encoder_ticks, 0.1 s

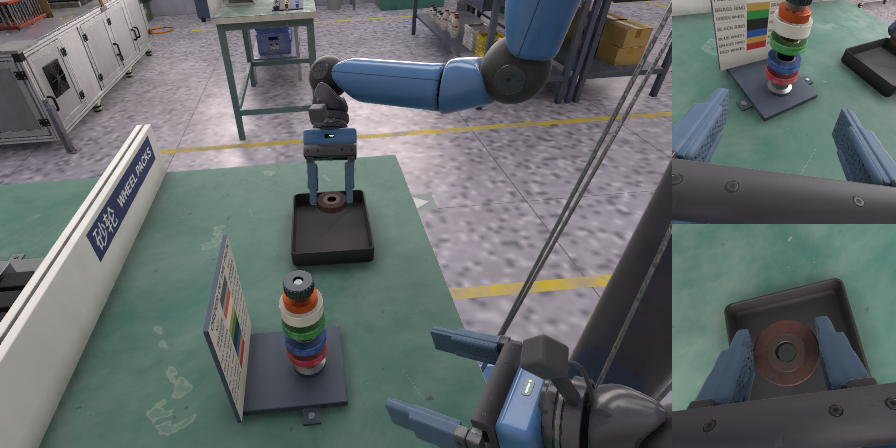R joints 57 0 87 37 -105 67, 346 -391 98, 33 56 -76, 86 -50 1, 55. L joints -7 -10 87 74 -55 88, 445 -9 130, 40 -85 -35, -90 -43 0, 93. Torso joints 816. Camera 634 171 531, -36 -70 -62, -87 49 -4
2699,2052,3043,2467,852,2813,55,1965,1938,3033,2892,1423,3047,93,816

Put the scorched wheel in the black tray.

2712,2067,3027,2461,846,2800,45,1966,1938,3032,2893,1422,3047,93,816
